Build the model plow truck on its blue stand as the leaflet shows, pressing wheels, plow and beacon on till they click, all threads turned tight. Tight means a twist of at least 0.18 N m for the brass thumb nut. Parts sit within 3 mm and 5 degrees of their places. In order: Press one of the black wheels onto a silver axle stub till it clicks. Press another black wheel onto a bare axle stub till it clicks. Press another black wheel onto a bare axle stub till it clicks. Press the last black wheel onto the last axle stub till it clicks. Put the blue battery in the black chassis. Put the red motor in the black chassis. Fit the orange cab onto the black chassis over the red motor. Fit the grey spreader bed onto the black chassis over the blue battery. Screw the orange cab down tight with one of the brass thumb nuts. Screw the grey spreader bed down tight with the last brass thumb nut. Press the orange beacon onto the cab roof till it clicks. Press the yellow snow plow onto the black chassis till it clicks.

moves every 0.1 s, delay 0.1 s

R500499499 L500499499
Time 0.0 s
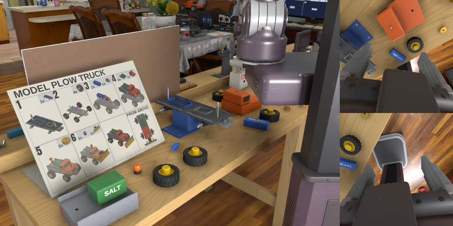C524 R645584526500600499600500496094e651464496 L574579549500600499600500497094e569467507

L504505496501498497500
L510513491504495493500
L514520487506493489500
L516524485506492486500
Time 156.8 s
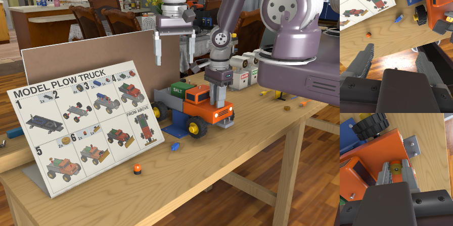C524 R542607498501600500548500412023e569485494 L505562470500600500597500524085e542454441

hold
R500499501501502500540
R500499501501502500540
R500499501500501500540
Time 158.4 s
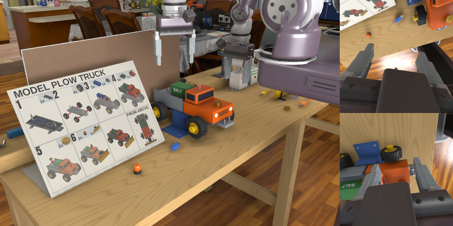C524 R563590518499600500573500432065e586468508 L505562470500600500597500524085e542454441

R540499537501485499500
R540500537501485499500
R540502537501484499500
R540503537501484499500
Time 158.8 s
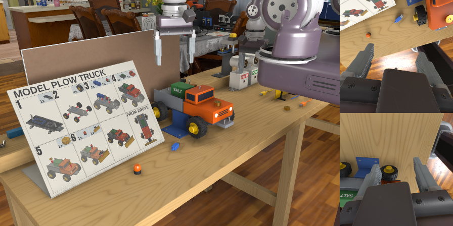C524 R579590534499600500587500451065e596466520 L505562470500600500597500524085e542454441

R539504537501484499500
R539505537501485499500
R540507536501485499500
R539509535501484499500
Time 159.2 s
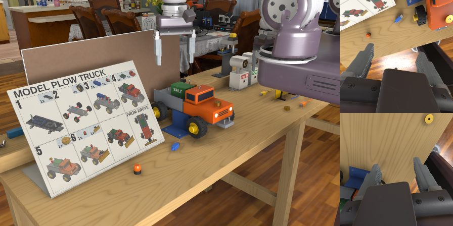C524 R596592550499600500596501473065e607468532 L505562470500600500597500524085e542454441

R534509531501486499500
R527508524501489499500
R515505513
R505502504
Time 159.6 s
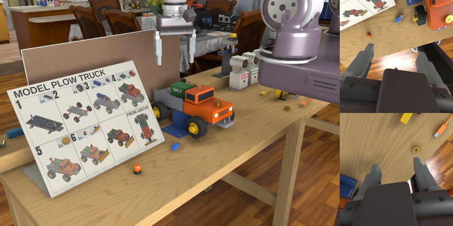C524 R610596564499600500600501493065e617472541 L505562471500600500597500524085e542454441

R501500500
R501499499500499500500
hold
hold
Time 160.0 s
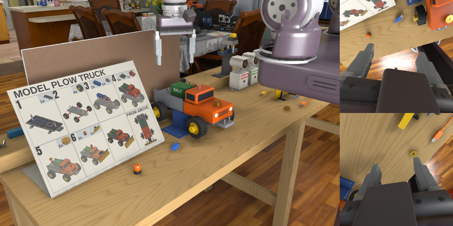C524 R611596565500600500600500495065e618473542 L505562470500600500597500524085e542454441

B500500499
B500498491
B501494476
B502490460
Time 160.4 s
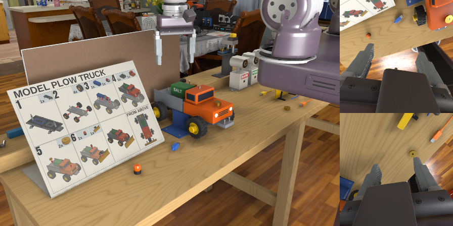C524 R613596565500600500600500494065e619473542 L505562472500600500597500523085e542454442

B503486447
B503484438
B503483434
B502484435
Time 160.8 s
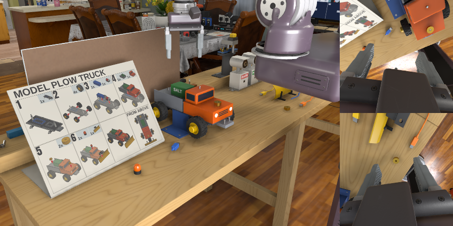C524 R634596568500600500598500479065e638473545 L514562492500600500600500508085e546454457

B502485441
B502488451
B502492466
B501496482
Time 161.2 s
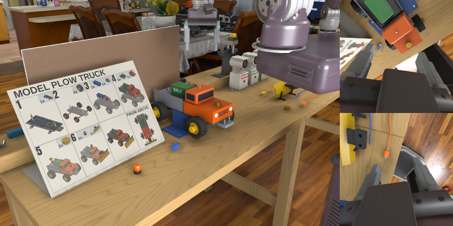C524 R663597566499600500592501460065e662473543 L530561515500600500599500489085e555454475

hold
hold
hold
hold
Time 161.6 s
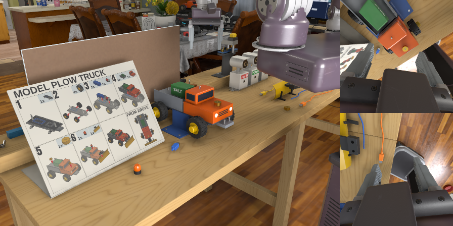C524 R665596566500600500591500458065e663473542 L531562517500600500599500487085e555454476

hold
hold
hold
hold
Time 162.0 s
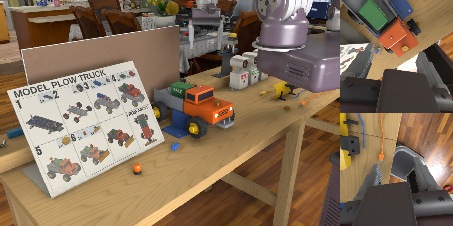C524 R665596566500600500591500458065e663473542 L532562517500600500599500487085e555454476

L514508504500497500460
L529518511500493500500
L538523516500490500500
L542526517501489499500
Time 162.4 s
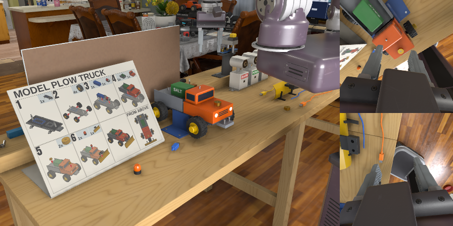C524 R665596566500600500591500458065e663473542 L537566520500600500600500492045e557455479

L544527518501489499500
L545527517501489499500
L545527517501489499500
L545528517501489499500
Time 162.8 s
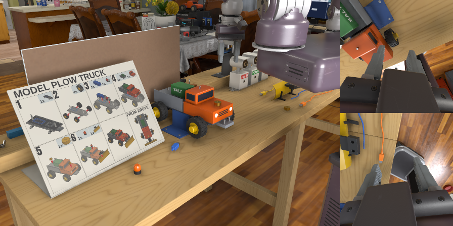C524 R665596566500600500591500458065e663473542 L556577528499600499600501509045e563462490

L545528518501489499500
L545527518501489499500
L545527518501489499500
L545527518501489498500
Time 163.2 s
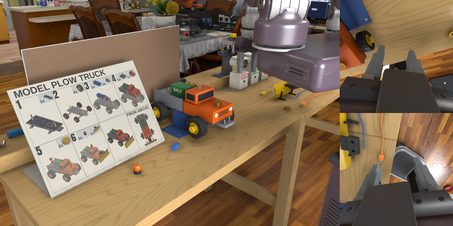C524 R665596566500600500591500458065e663473542 L575590536499600499597502525045e574472501

L544527518501489498500
L544527518501489499500
L545527518502489499500
L544527517501489499500
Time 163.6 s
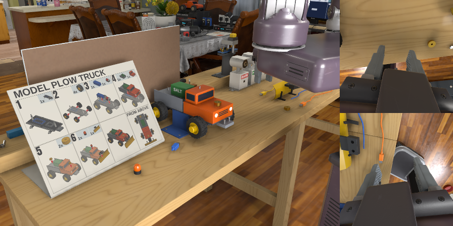C524 R665596566500600500591500458065e663473542 L597604546499600499590502543045e590489511

L544527518501489498500
L544527517501489498500
L538524515501490499500
L531519512501492499500
